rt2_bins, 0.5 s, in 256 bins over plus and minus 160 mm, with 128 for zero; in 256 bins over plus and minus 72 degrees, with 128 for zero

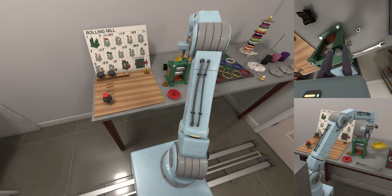R 590 -253 163, 1 0 -100, -30 -95 0, 25. Base. Camera 14 166 557, 61 -16 -78, -25 -97 0

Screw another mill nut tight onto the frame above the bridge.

0 137 131 128 128 128 232 166 128 128 128
